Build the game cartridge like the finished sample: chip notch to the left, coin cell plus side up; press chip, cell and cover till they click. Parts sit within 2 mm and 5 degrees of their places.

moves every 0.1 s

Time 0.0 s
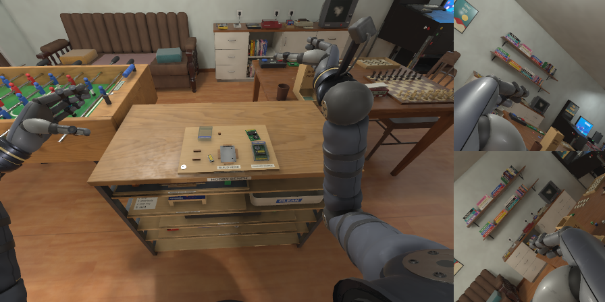C545 R542537373442502581581490558096t515488623i521606624m504606625r487607622l472604602e572615302 L418558340594502534530542414096t515512623i521394624m504394625r487393622l472396602e400620246

hold
B500500496
B502500486
B503500472
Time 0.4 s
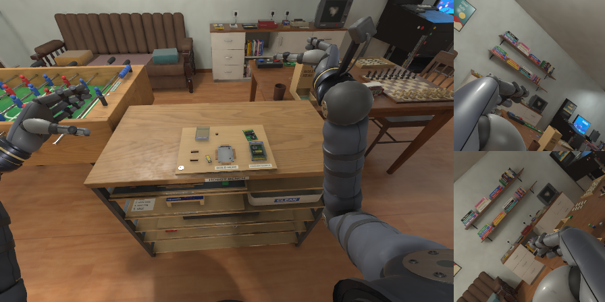C545 R542537373442501581581489558096t515488623i521606624m504606625r487607622l472604602e572615303 L418558340594502534531542414096t515512623i521394624m504394625r487393622l472396602e400620245

R502501501 B505500459
L502500502 B506500448
R502500500 B507500439
L502500500 B507500433
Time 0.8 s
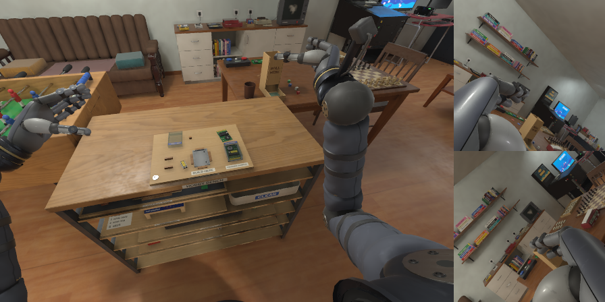C545 R542537373442502581581490558096t515488623i521606624m504606625r487607622l472604602e571615304 L418558341594502534530542414096t515512623i521394624m504394625r487393622l472396602e400620243

B508499429
R501500499 L501499500 B508499427
B508499427
B508499431
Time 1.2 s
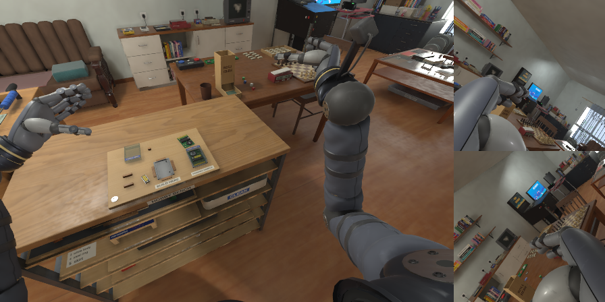C545 R542537373442502581581490558096t515488623i521606624m504606625r487607622l472604602e571615303 L419558341594502534530542414096t515512623i521394624m504394625r487393622l472396602e400620243

B508500437
B506500446
L499500499 B505500456
R499499499 B504500468
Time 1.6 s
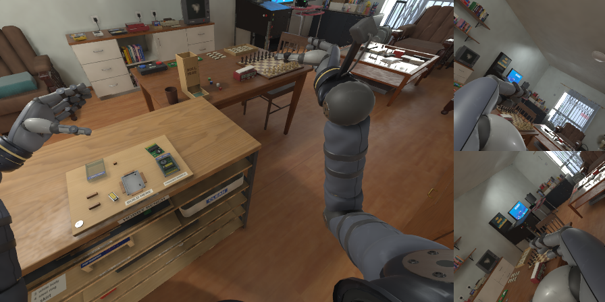C545 R542537373442502581581490558096t515488623i521606624m504606625r487607622l472604602e572615303 L419558341594502534530542414096t515512623i521394624m504394625r487393622l472396602e400620245

B502500481
R498500500 L498500499
R498499500 L497500498
hold
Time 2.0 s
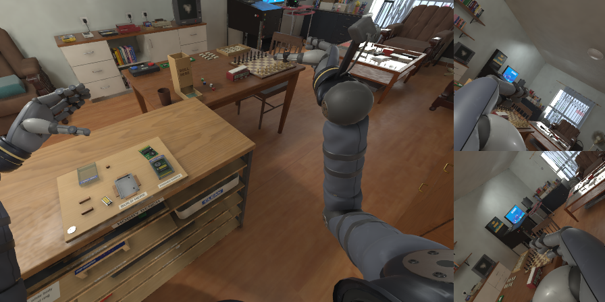C545 R542537373442502581581490558096t515488623i521606624m504606625r487607622l472604602e572615302 L418558340594502534530542414096t515512623i521394624m504394625r487393622l472396602e400620246

L500500500
hold
hold
R500500499
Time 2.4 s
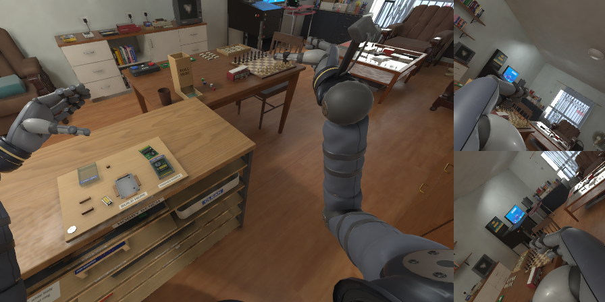C545 R542537373442502581581490558096t515488623i521606624m504606625r487607622l472604602e572615302 L418558340594502534530542414096t515512623i521394624m504394625r487393622l472396602e400620246

hold
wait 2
Lm500503500
Li498500500m500520498r500513502l500503502
Li496500500m500547483r501546492l502524507
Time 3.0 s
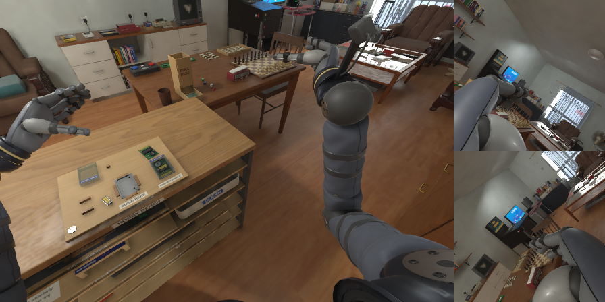C545 R542537373442502581581490558096t515488623i521606624m504606625r487607622l472604602e572615302 L418558340594502534530542414096t515512623i521394624m504401625r487397622l472396603e400620246

Li495500500m502554459r502560468l506556494
Lm503537455r502547450l507559464
Li498500500m502513469r502519457l504535454
Ll501507469
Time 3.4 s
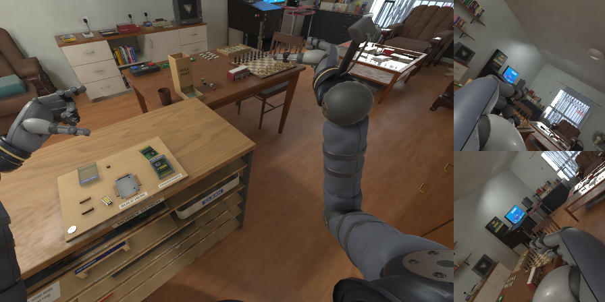C545 R542537373442502581581490558096t515488623i521606624m504606625r487607622l472604602e572615302 L418558340594502534530542414071t515512623i516396624m506456578r490460575l479462573e400620246

Ll500499487
Lt500499500i500502500r500500497
L500504503t500490501i500510501
L501511509500501501500t500486501i500513501
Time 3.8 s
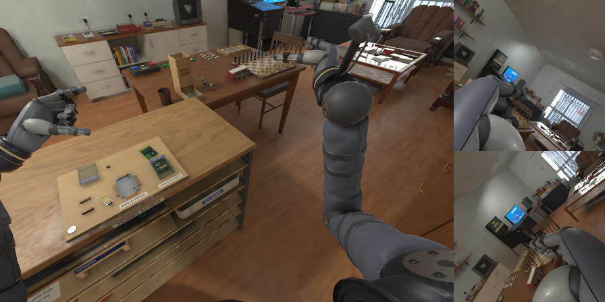C545 R542537373442502581581490558096t515488623i521606624m504606625r487607622l472604602e572615302 L418558341594502534530542414066t515509624i515399625m506456574r490460567l478461560e400620246

L501519516499502504500t500487499i500515494
L501526522498503506500t500488493i500514487
L501532527496505511500t500487485i500512484
L501535531494507518500t500490485i500506491
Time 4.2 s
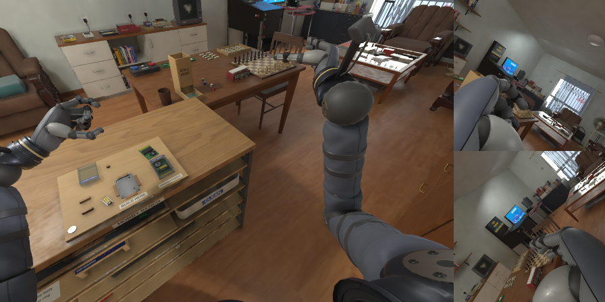C545 R542537373442502581581490558096t515488623i521606624m504606625r487607622l472604602e572615302 L419570350595513529522542412036t516489617i516420612m506456574r490460566l478461560e401618252

L501535532494510523500t500496491i501503495
L502533531494511526500t500499498i500499500l500500499
L503530528495511528500t500495500i500504499m500500498r500499498l500499498
L503529526496512530500t500498499i500500499m500501500r500499500l501500500
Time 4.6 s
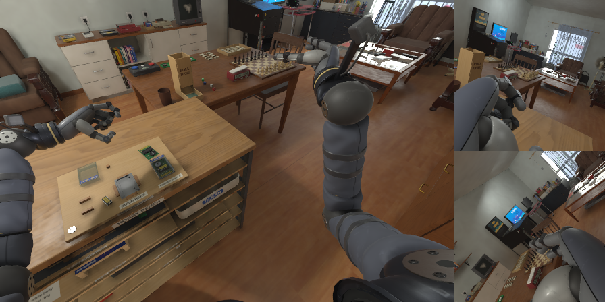C545 R542537373442502582581490558096t515488623i521606624m504606625r487607622l472604602e572615302 L420586363586549511491537407029t516484609i516423608m506456574r490460566l478461559e396603266

L504528525497513531500t500495500i501506498m500500499r500500499l501500499
L504527524499513532500t500500498i500499500m500500501r500500501l500500501
L504527522501513533500t500498500i500505499m500500499r500500499l500500499
L505527520503513533500t501502499i500498501m500501500l501500500
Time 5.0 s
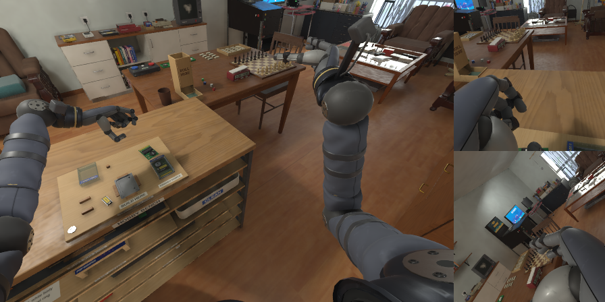C545 R542537373442502582581490558096t515488623i521606624m504606625r487607622l472604602e572615302 L420600373554584496457523413025t516481607i516426607m506456574r490460566l479461559e399585281

L506527518504513531500i500498500m500500501r500500501l500500501
L505527516505512529500t500501499r500500501l500500501
L504525513506510525500
L503522510506508519500
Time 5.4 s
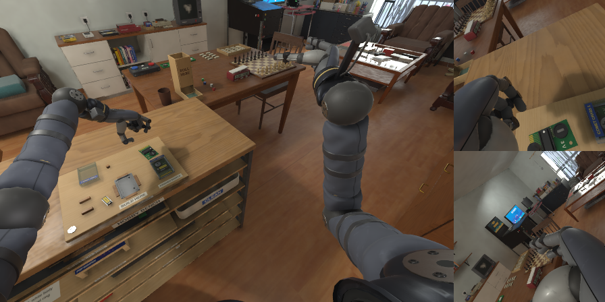C545 R542537373442502581581490558096t515488623i521606624m504606625r487607622l472604602e572615302 L421613380513599496436505424027t516482607i516424607m506456575r490460566l479461560e407577288

L502518506504505512500
L502515502502503506500
L501509500
L500503500
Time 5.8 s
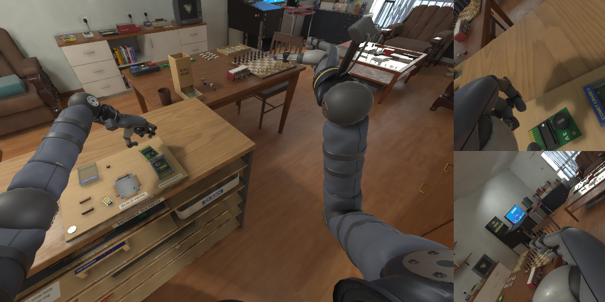C545 R542537373442502581581490558096t515488623i521606624m504606625r487607622l472604602e572615302 L421619381500600500431500428027t516482606i516424607m506456575r490460566l479461560e409579288

hold
hold
L500508500500499501500
L500516500
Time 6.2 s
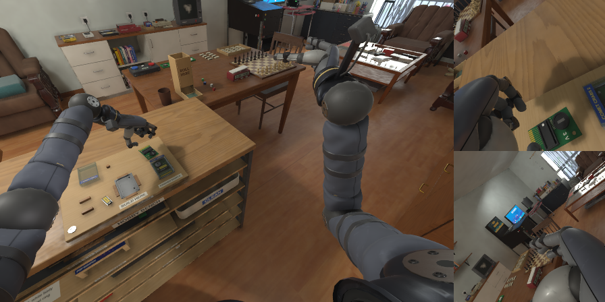C545 R542537373442502581581490558096t515488623i521606624m504606625r487607622l472604602e572615302 L421620382500600500432500427027t516482606i516424607m506456575r490460566l479461560e409579288

L501518500
L500516500
L500514500
L501512499
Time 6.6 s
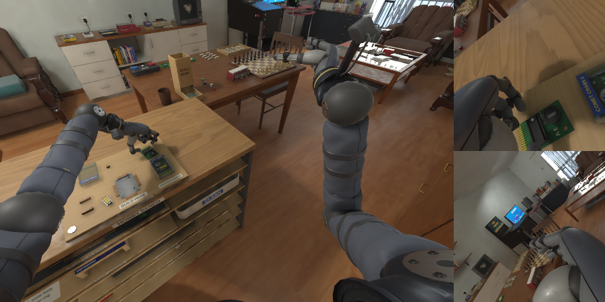C545 R542537373442502581581490558096t515488623i521606624m504606625r487607622l472604602e572615302 L421628382500600500432500427027t516482606i516424607m506456575r490460566l479461560e410582288

L501510500
L500507500
L500503500
hold
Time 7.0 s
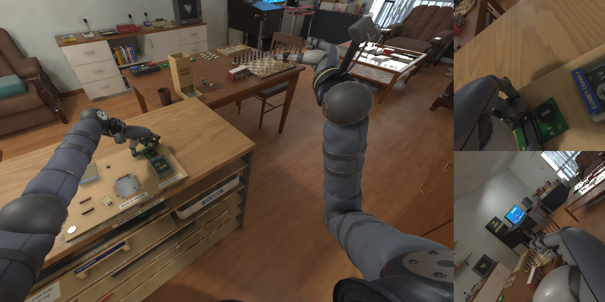C545 R542537373442502581581490558096t515488623i521606624m504606625r487607622l472604602e572615302 L421631382500600500432500427027t516482606i516424607m506456575r490460566l479461560e411583288

hold
Lt501496500i500504500
Lt501495500i500505500
hold
Li500505500
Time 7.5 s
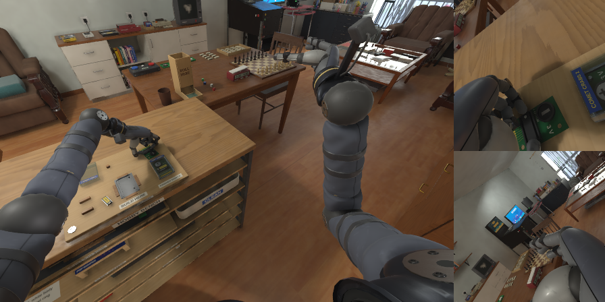C545 R542537373442502581581490558096t515488623i521606624m504606625r487607622l472604602e572615302 L421631382500600500432500427021t517478607i517428607m506456575r490460566l479461560e411583288

Lt499502500i500501500m500500499
Lt500499499i501504499m500500497r500500498l500500498
L499499500t500497498r500500497l501500497
L499495500i501505499m500500497r500500497
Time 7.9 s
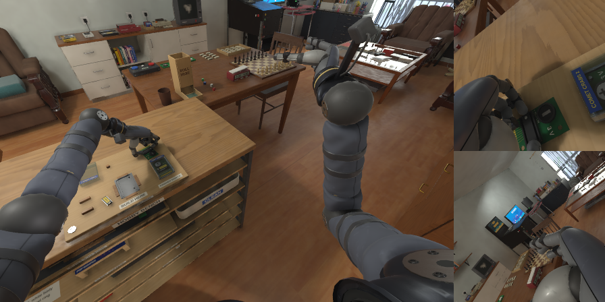C545 R542537373442502581581490558096t515488623i521606624m504606625r487607622l472604602e572615302 L421631382500600500432500427022t517479607i517429608m506456572r490460564l479461558e411583288

L500491499500499500500t500495499m500500497r500500497l501499497
L500486497500493500500i501506498m500500497r500500497
L499485493500486500500m500500497r500500497l500500498
L499487488500477500500m500500497r500500497l500500498
